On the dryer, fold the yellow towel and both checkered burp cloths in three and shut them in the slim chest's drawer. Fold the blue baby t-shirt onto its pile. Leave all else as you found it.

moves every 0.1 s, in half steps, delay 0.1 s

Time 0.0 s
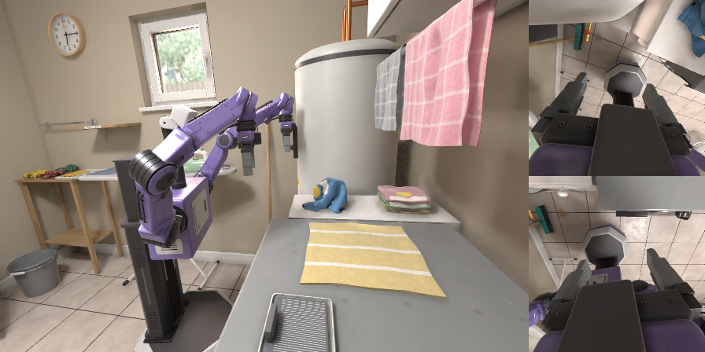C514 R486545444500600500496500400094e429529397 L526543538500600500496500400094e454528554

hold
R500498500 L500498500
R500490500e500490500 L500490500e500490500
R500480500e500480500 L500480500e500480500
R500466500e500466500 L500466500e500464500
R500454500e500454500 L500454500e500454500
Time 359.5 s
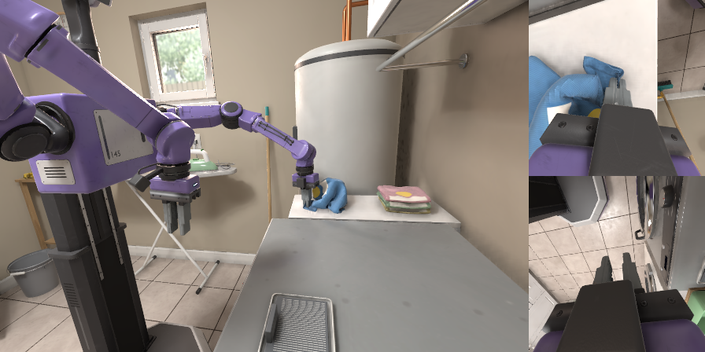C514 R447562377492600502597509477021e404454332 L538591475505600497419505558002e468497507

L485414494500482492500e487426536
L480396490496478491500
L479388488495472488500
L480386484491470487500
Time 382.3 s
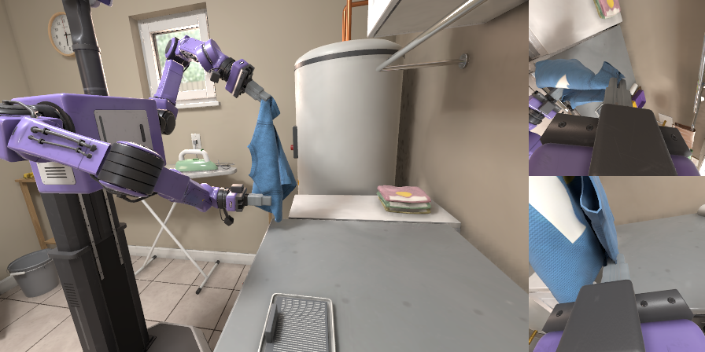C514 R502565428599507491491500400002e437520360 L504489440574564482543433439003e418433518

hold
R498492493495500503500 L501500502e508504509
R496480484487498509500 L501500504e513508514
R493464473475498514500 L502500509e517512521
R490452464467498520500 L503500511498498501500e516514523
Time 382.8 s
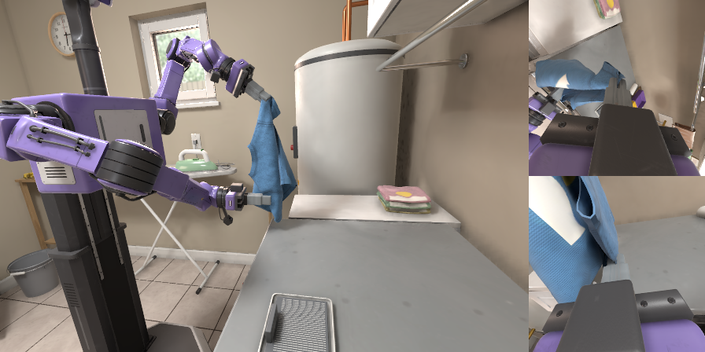C514 R501562426599511491492493401002e437517358 L504490440574564482543434439003e420434519

R487442459462498522500 L504498514e516516525
R486438454459498526500 L504498516496496501500e516516525
R485434452457498525500 L502498515e516518525
R485432450457496525500 L502500515496496501500e516518525
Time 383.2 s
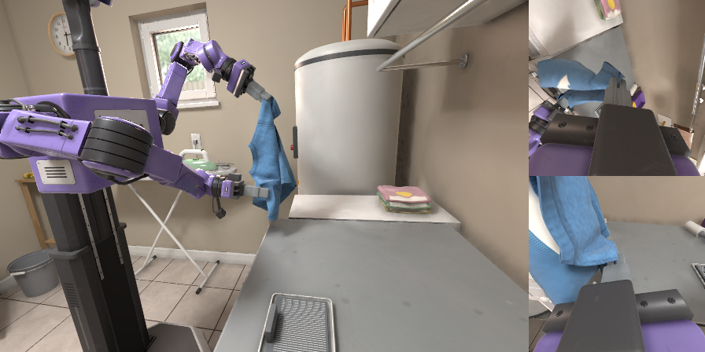C514 R499553419597520489495471404002e437506351 L504489442574564482544433441003e422437523

R485430450457494527500 L504500516e516518523
R486428448459492528500 L504502516497496503500e516518523
R486426448459490528500 L504504516e517518521
R486426446461488528500 L502506513497496503500e517520521
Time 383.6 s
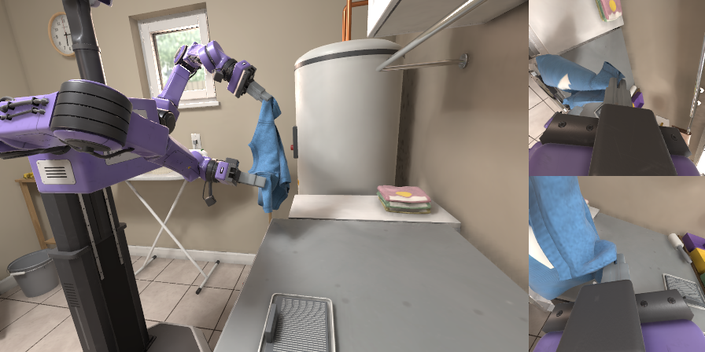C514 R497543411594531488505452413002e433492344 L505490445574565482546432442003e424439527

R486424446461488528500 L502506513497496503500e517520521
R485424446461488528500 L502508513e517522521
R484424447461488528500 L504508514497498503500e517522521
R484426447459488528500 L504510514497498503500e517522521
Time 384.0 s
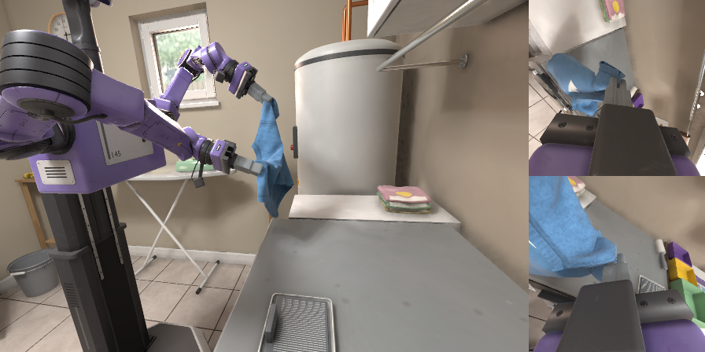C514 R495531403590541487518436425002e426479336 L505491447573566482548432444003e427442530

R485428450461486526500 L504510514497498503500e514516517
R485430450463482527500 L502512513498496506500e509512513
R487432452465480527500 L502512513
R487434452466478530500 L501516511498496506500
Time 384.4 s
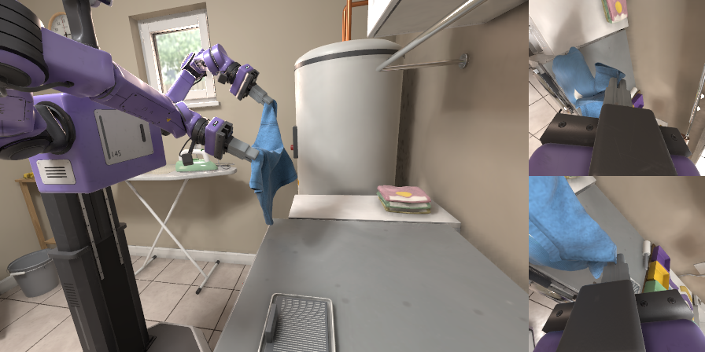C514 R493521396585550485533426441002e417471330 L506493449572567483550433445003e429445532

R486434454466476530500 L501518511
R488436455468476530500 L501520511497496503500
R488436455468476530500 L502522513499496504500
R490438455468476530500e457486477 L503524511498496506500
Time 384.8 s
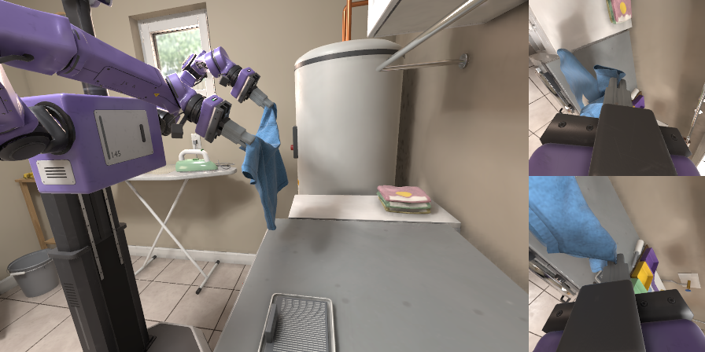C514 R492513390579559486549424456002e408466325 L506495450571568483552433447003e429446533

R490438455469476528500 L503526511498498506500
R489442457469476528500 L502526509498498506500
R492450462472478525500 L502524509
R492458471477482521500 L502518507497498503500
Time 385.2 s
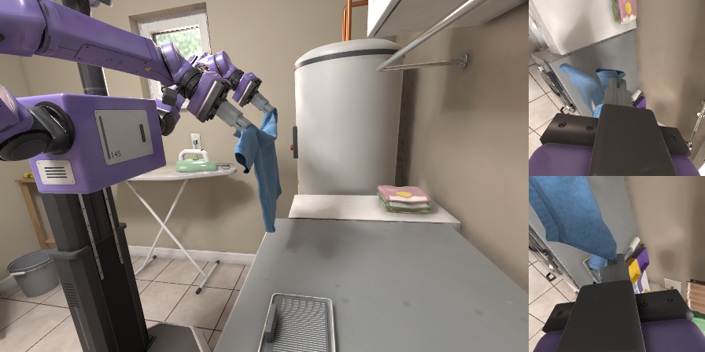C514 R490504383572568485564427475002e403464323 L506499451569570484554434448003e430446534

R495474482 L500512506
R496484491491494508500
hold
L500500500
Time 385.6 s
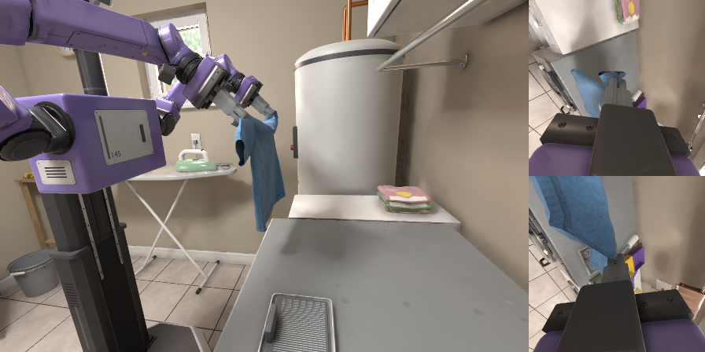C514 R490501381569571484569429483002e401463323 L507501452569571483555434449003e430447535

hold
hold
R500500500
hold
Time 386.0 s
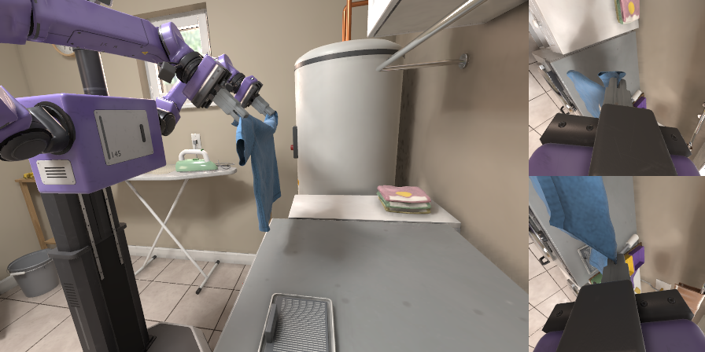C514 R490501381569571484569430484002e401463323 L507501452569571483555434449003e430447534

hold
hold
hold
hold
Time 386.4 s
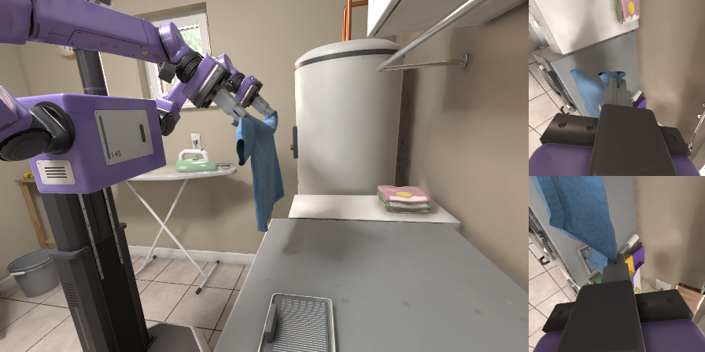C514 R490501381569571484569430483002e402463323 L507501452569571483555434449003e430447534

hold
L500500500
hold
hold
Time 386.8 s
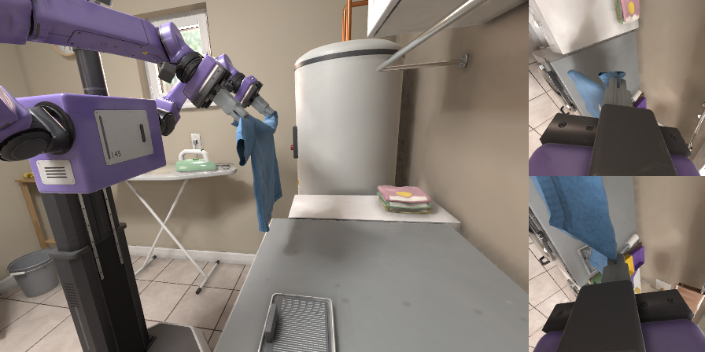C514 R490501381569571484569430483002e402463323 L507501452569571483555434449003e430447534

B503500500
B512500500
B527500500
B543500500
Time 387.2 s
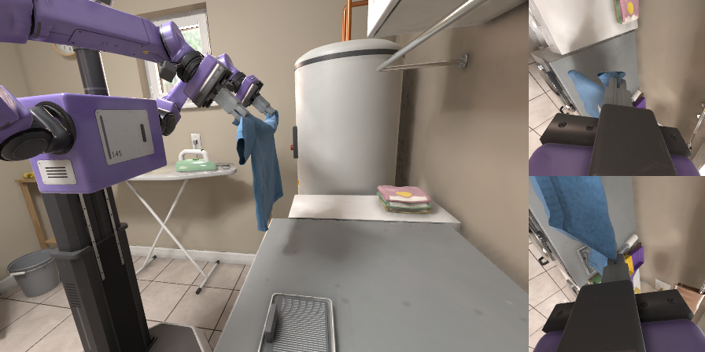C514 R492500380569570484568429484002e406463322 L509500452569570483555434449003e434447533

B555500500
B561500500
B561500500
B556500500
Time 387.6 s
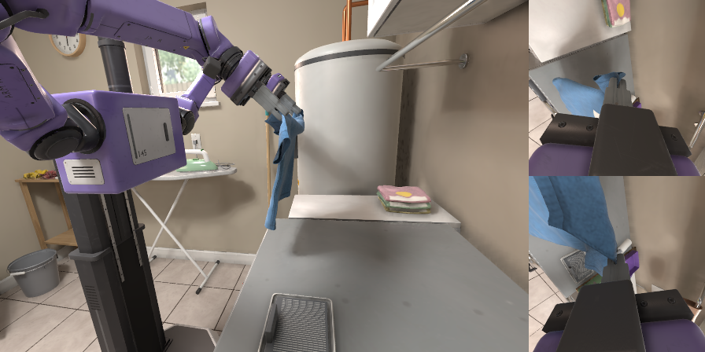C514 R518501374568571484569430483002e428463317 L535501446568571483555434449003e457447528

B546500500
B531500500
B514500500
hold
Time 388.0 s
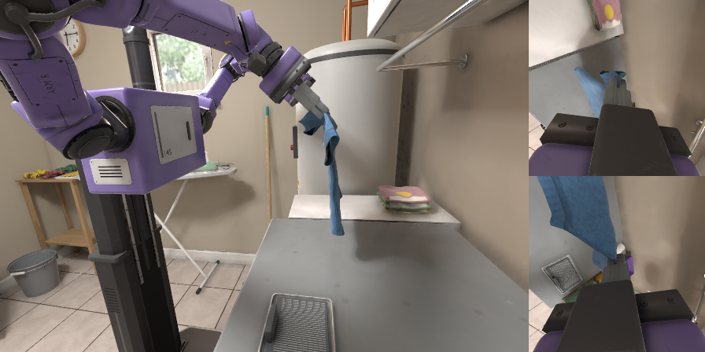C514 R531501371568571484569430483002e442463314 L548501443568571483556435449003e470447525

L487494502501500498500
hold
hold
hold
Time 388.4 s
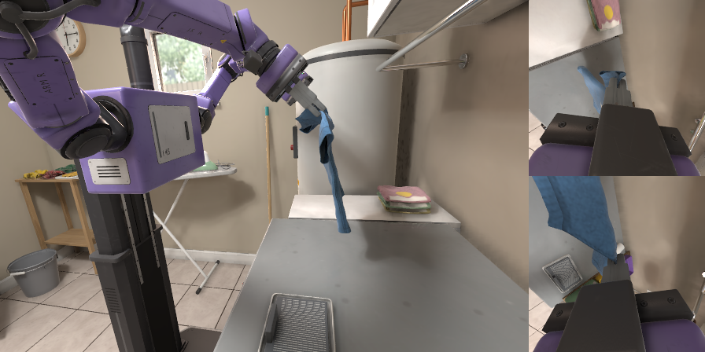C514 R529500372569571484569429484002e441463314 L546500443569570483555434448003e470447525

hold
hold
hold
hold
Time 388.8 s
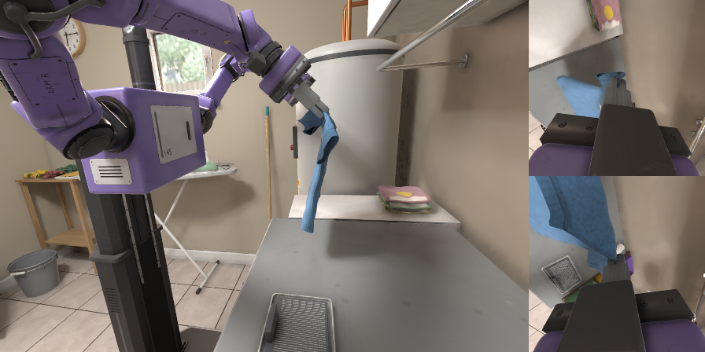C514 R529500372569571484569429483002e441463314 L546501443569571483555434448003e470447525

hold
hold
hold
hold
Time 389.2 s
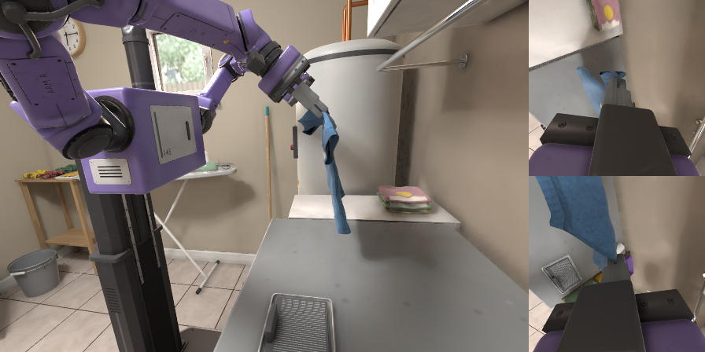C514 R530501372568571484569430483002e441463314 L547501443569571483555434448003e470447525

hold
hold
hold
hold
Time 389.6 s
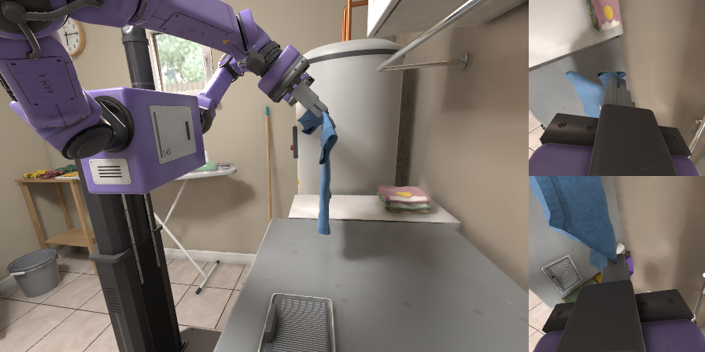C514 R530501372569571484569430483002e441463314 L546501443569571483555434448003e470447525

hold
hold
hold
hold
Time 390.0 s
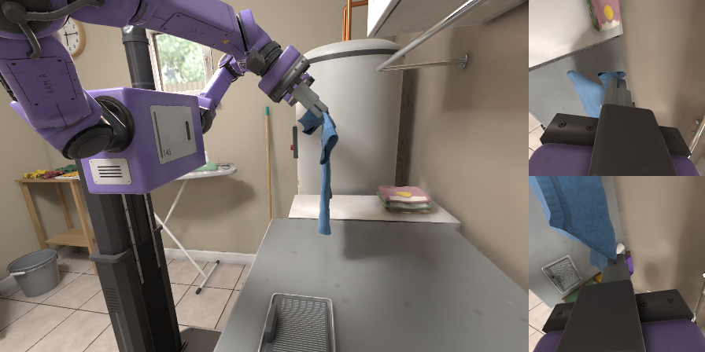C514 R530501372569571484569430483002e441463314 L546501443569571483555434448003e470447525

hold
hold
hold
hold
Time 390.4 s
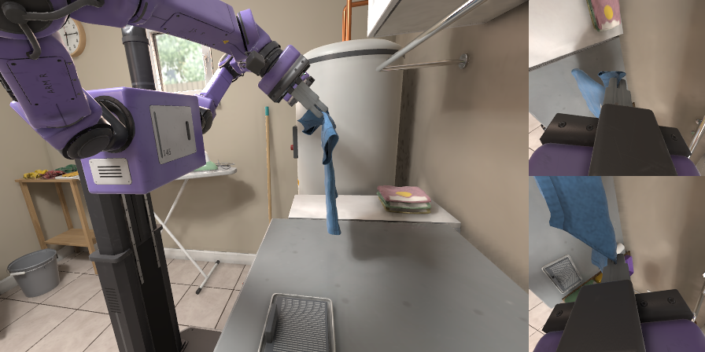C514 R530501372569571484569430483002e441463314 L547501443569571483555434448003e470447525

hold
hold
hold
R514500496 L514504496
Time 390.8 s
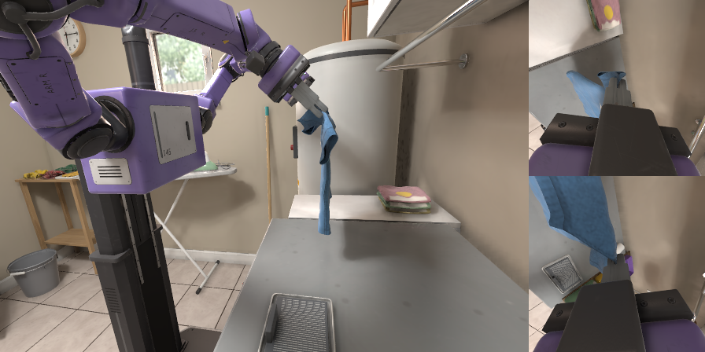C514 R530501372569571484569430483002e441463314 L546501443569571483555434448003e470447525

R529502492 L532508491502502501500
R553504484 L557516483505504504500
R573510477 L577524479507504504500
R585514473e538520511 L589530474507506504500e558516450
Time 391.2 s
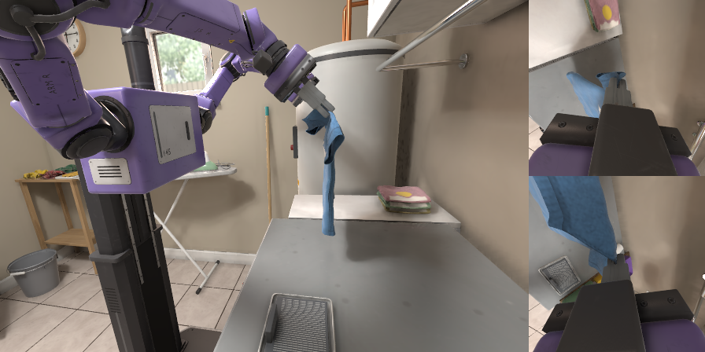C514 R537501370568571484569430483002e444464315 L554503441567572484555437446003e474447521

R589518472 L593534473508506502500e563522449
R587520471501498498500 L591538472508506502500e563528449
R587522473 L589542474508506502500
R584528475 L586546475505506504500
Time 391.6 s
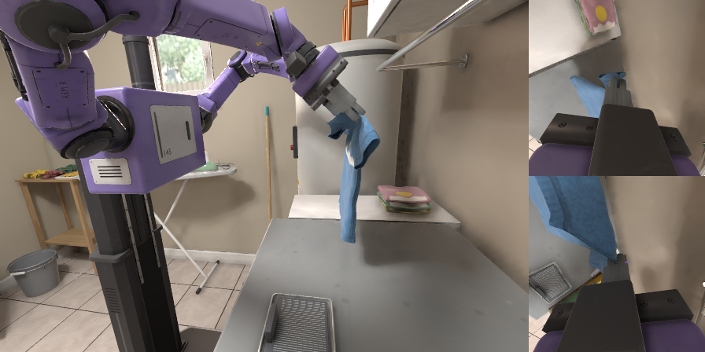C514 R549504366568571484569430484002e450467317 L567508437566574485555440442003e483450513

R583532474 L586550477505506504500
R583540474 L586556477505506504500
R580544475e542532520 L581560478506506502500e554548449
R569544478e538532519 L570556481506506502500
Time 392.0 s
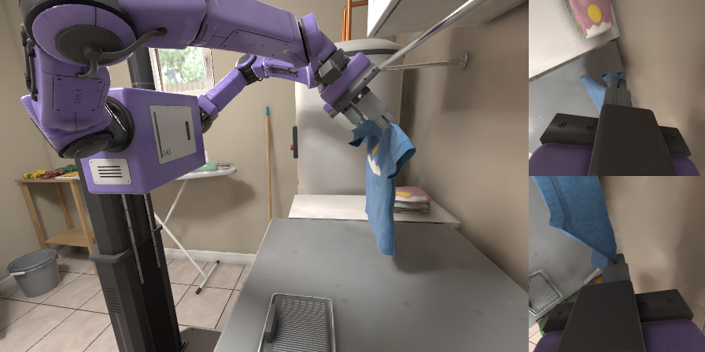C514 R561509362568571484569430484002e456471321 L579516434563576485554443439003e492456505

R553538482e531528515 L554546486
R534524489e518518509 L534530491504504501500
hold
hold
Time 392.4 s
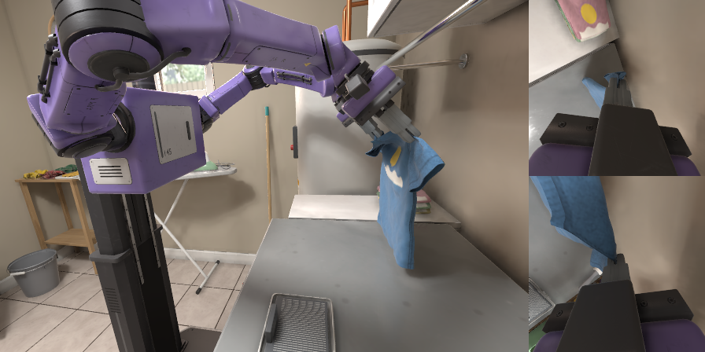C514 R568514360569571484569430484002e460474323 L586522432563577485553444436003e496461501

hold
hold
hold
hold
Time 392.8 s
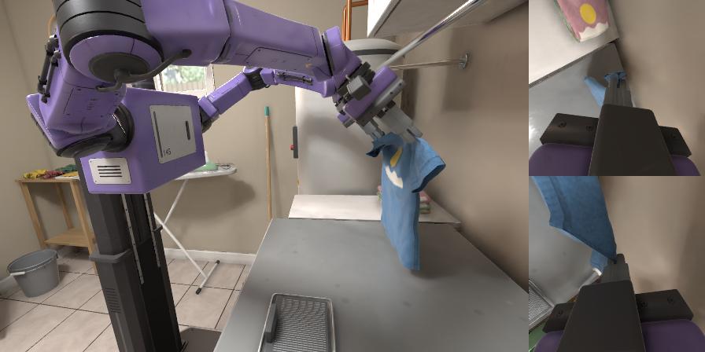C514 R568514360569571484569429484002e460474323 L586522432563577485553444436003e497461501

hold
hold
hold
hold
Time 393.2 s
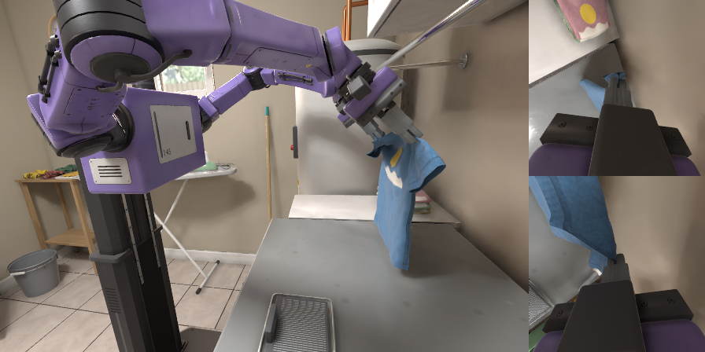C514 R568514360569571484569429484002e460474323 L586522432563577485553444436003e497461501

hold
hold
hold
hold
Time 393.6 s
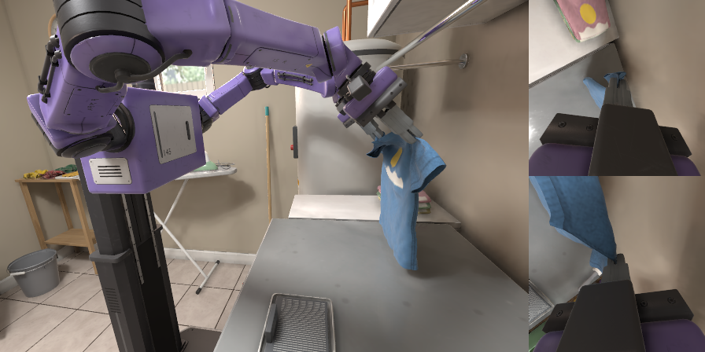C514 R568514360569571484569429484002e460474323 L586522432563577485553444436003e497461501

hold
hold
hold
hold
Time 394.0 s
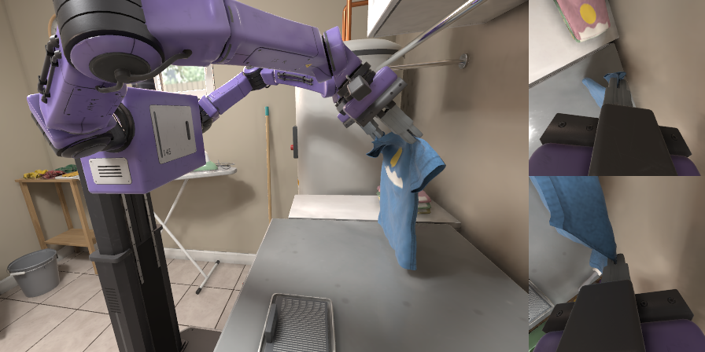C514 R568514360569571484569429484002e460474323 L586522432563577485553444436003e497461501

hold
hold
hold
hold
hold
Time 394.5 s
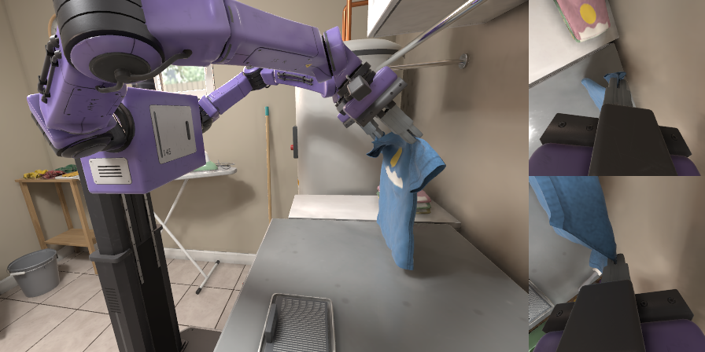C514 R568514360569571484569429484002e460474323 L586522432563577485553444436003e497461501

hold
hold
hold
R487510502 L489512503
R473524507 L477524506
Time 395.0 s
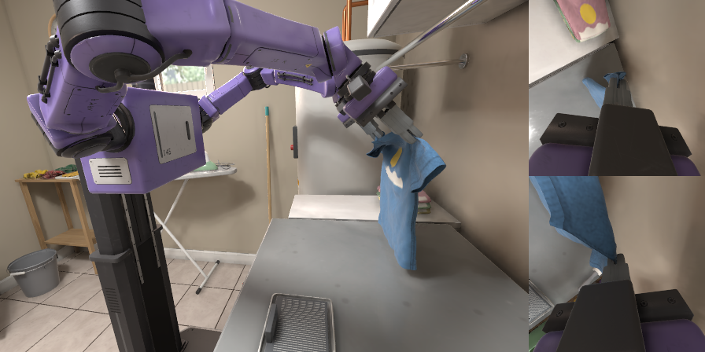C514 R568514360569571484569429484002e460474323 L586522432563577485553444436003e497461501

R453542511 L457544511
R435558515 L442558514
R424568518e472514467 L430568517e486490527
R418574518499500502500e472518467 L425572520501500502500e488494528
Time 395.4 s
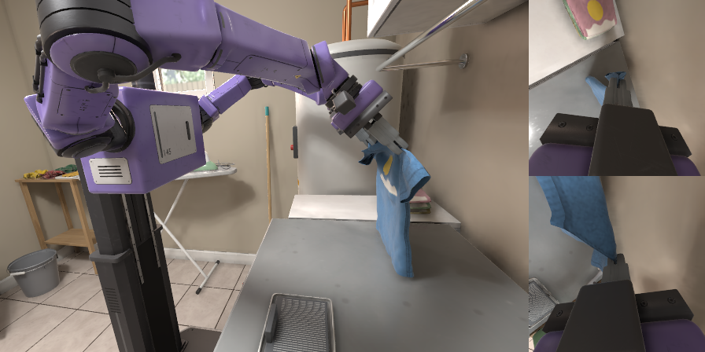C514 R559523362569570484569429484002e457475319 L578531434563576485553444436003e495460503

R417578520e475520470 L424574519501502504500
R417578520499500504500e479520473 L422572519502504507500
R417578520501500504500 L422572519502504507500
R417578520 L419570520502504507500
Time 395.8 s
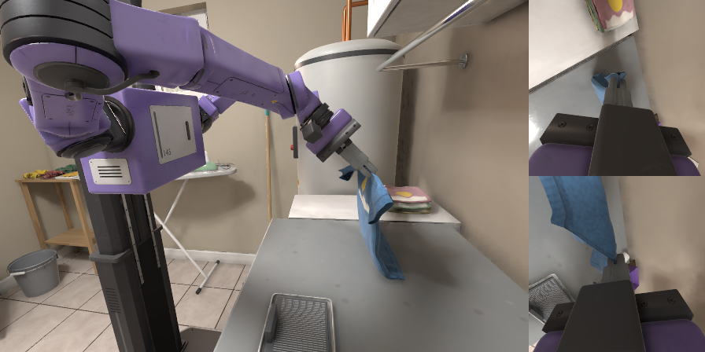C514 R548533365568571484569430484002e453478314 L568540437561578485553446435003e493459508

R417578520501500504500 L419570520502504507500
R417580520 L419568520502504507500
R417578522501500504500e490526485 L421568521502504507500e500514523
R417576522501500504500 L421568521502504509500
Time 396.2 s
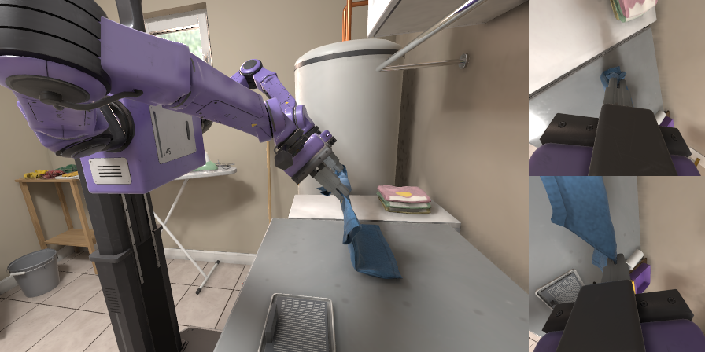C514 R536545368567572484570431484002e451481312 L556550439558580484554448433003e493460510

R415576521500500506500 L421568521501504511500
R415576521502500507500 L421568521503504511500
R413576521502500509500 L422568519502504513500
R413576521502500509500e500530492 L421568521504502514500
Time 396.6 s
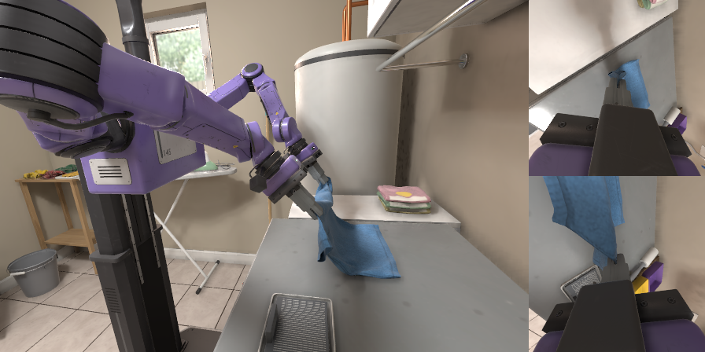C514 R521558371565575485573434483002e450485310 L543562443553583484555452432003e493463513

R411574520501500511500e504534495 L421568521502502515500
R411572520502500509500 L419564520502502515500e512542524
R409570519502500509500 L419562520502502515500e512562543
R408568521503500511500 L417558522504502516500e510580557
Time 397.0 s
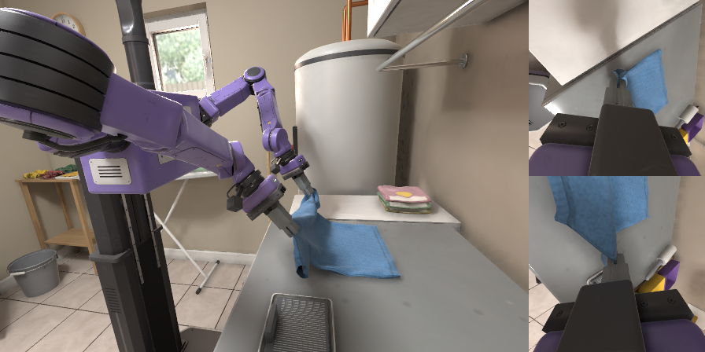C514 R510567373562577485575437482002e451490309 L532570445547587484557456431003e495468517

R406566523502500513500 L416554524504502514500e506588560
R406562523502500513500 L416548524502502513500e499588562
R415552519502500513500 L425540522502500513500e495578555
R431542515 L437530517501500511500e492562543
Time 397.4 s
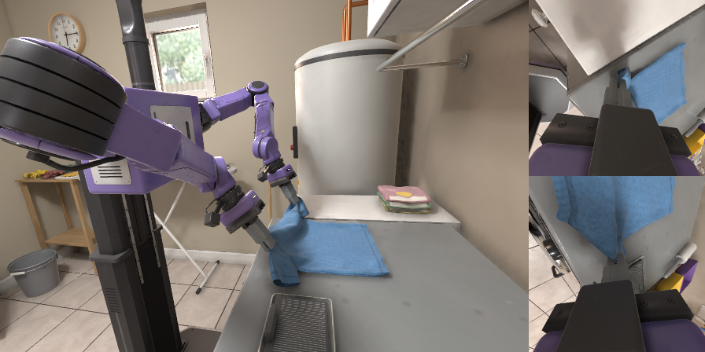C514 R495577377556582487579442481002e452495310 L519578449540590485560462430003e495481526

R454526509502500507500 L459520511e494540529
R476514505
hold
hold
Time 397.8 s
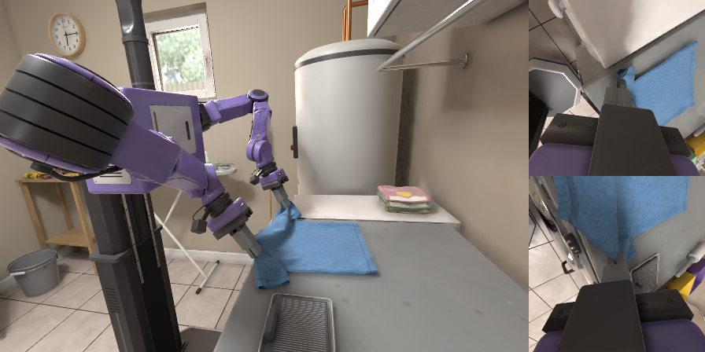C514 R490580378555583487581444481002e453497310 L515580450538591485561463430003e494486529

hold
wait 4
R498506499 L497506503
R496514501501500502500 L496512507501500502500
R491526502501500504500 L494522513
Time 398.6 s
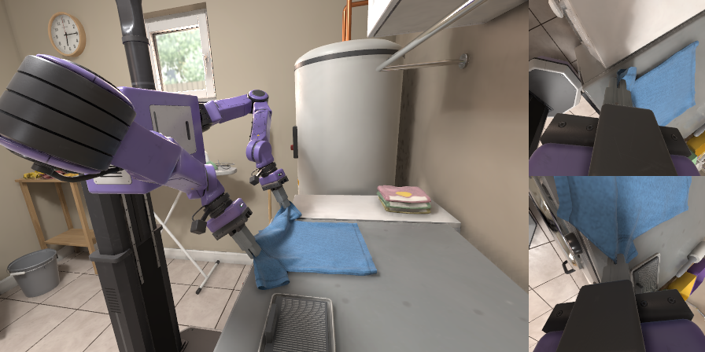C514 R490581378554583487581444481002e453497310 L514581450538592486561464429003e494486529

R491532504500500506500 L493528517503500505500
R491532504 L493528517
R493528502501500504500 L494524515503500505500
R494520500 L495516511
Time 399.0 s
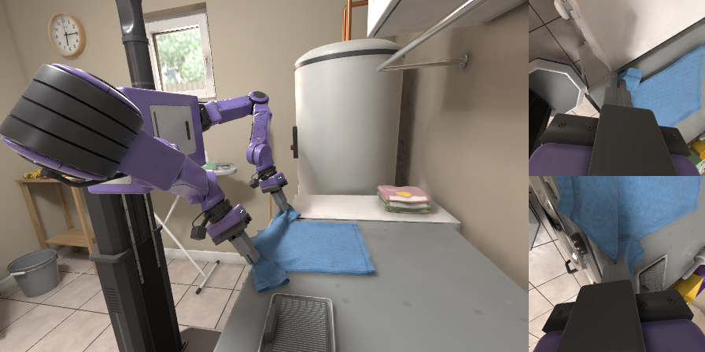C514 R489585378552584487582446481002e455499311 L514585452536592486562466429003e494488530

hold
hold
hold
R500500500
hold
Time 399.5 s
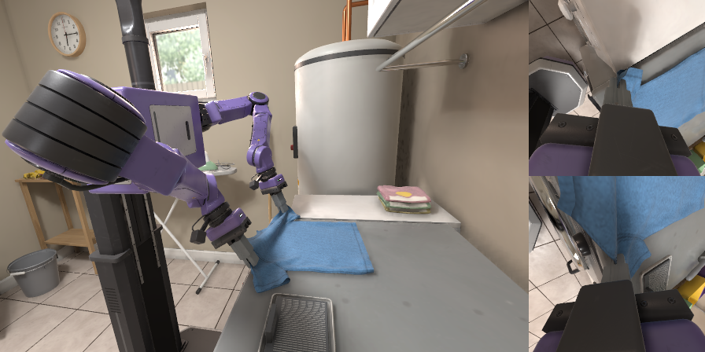C514 R488587378552585488582447481002e455500311 L513586453535593487562466429003e494488530

L500500500
R500500500500500500510
R500500500499500502509
R500500500501500502516
R498498501502500507500
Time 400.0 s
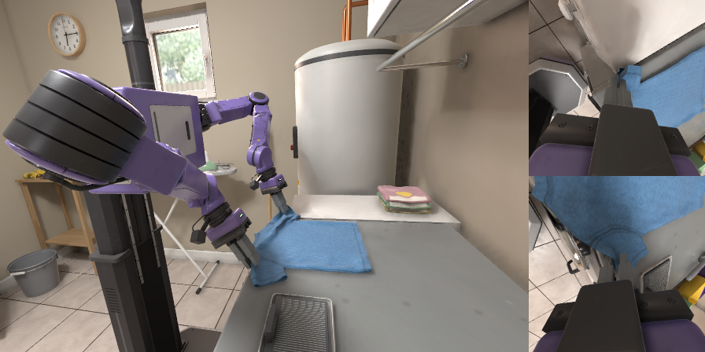C514 R488587378551585488583447481017e455500311 L513586453535593487562466429003e494488530

R496496501505502512513
R487486500508506521500
R484476499513510529500
R485466496516520532500
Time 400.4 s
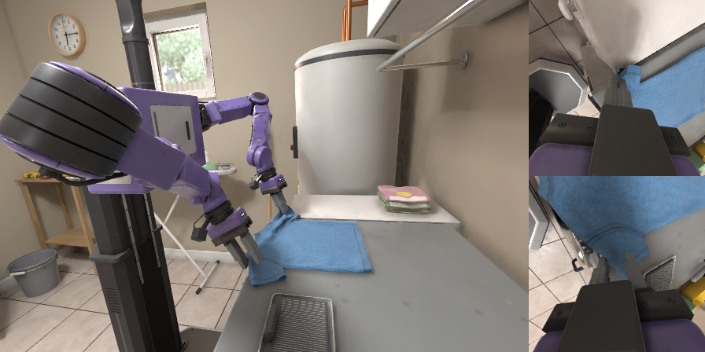C514 R487585378542590490587457476030e453497310 L513586453535593487562466429003e494488530

R490460491518528532504
R498456485518534530500
R504456480519538528500e464470479
R509458478517540528500e466478480
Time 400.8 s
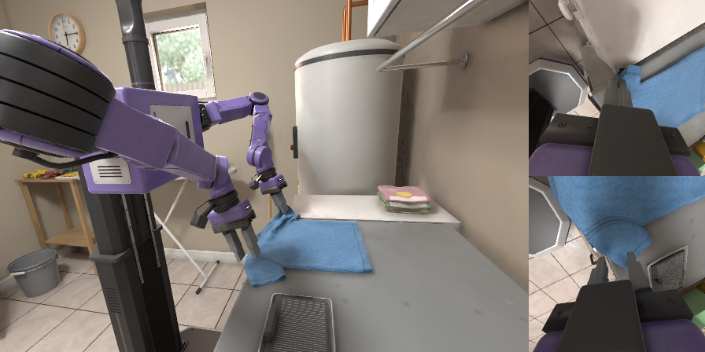C514 R486579376527596493588472461034e449491308 L513586453535593487562466429003e494488530

R511464476517540526503
R515474475516542523500
R517482478513544518500
R521488477510546515500
